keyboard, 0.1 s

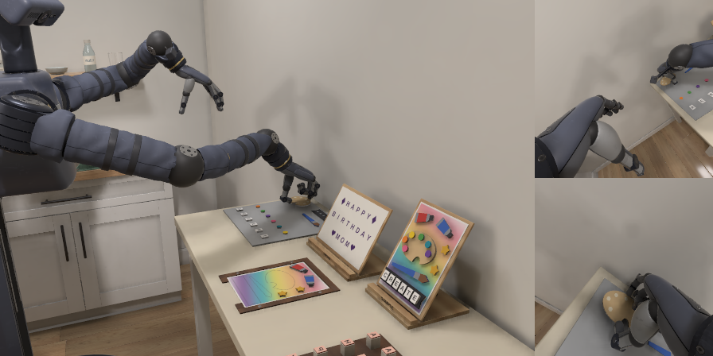R 80 481 1332, 0 100 0, 94 0 35, 32, tips 16 14 109, 16 79 109, 6 43 67, -10 41 60, -22 40 54. L -208 215 1455, 0 100 0, -95 0 -30, 96, tips 15 12 123, 21 -106 124, 4 -106 125, -13 -107 122, -28 -104 102. Camera 495, -1 29 96, 100 4 0

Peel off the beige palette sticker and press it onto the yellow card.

R> x15 middle 0 1 -1 little 0 1 -1
